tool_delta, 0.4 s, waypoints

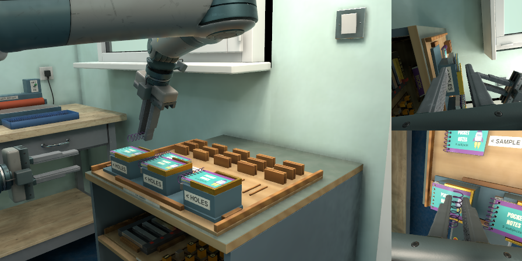R -148 223 943, -28 90 32, 62 43 -66, 20. L -342 284 898, 72 1 69, 0 -100 1, 34. Base. Camera 360, -1 23 97, 100 3 0

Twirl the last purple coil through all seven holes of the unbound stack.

R407424549535498500498 L499500500500500493500 B500500500
